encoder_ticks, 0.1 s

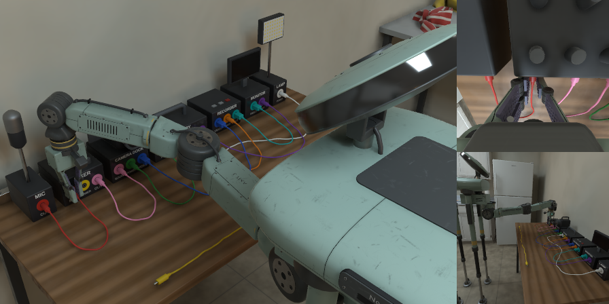R joints 11 99 -88 45 95 -99 33, 889 134 56, -2 -1 -100, 3 -100 1, 12. Torso joints 576. Base. Camera -182 580 905, 61 -57 -55, -68 -73 0
2178,3171,1045,2564,3133,924,2419,12,576,0,0,2048

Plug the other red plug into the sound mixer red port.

2192,3172,1048,2593,3127,938,2433,0,576,0,0,2048
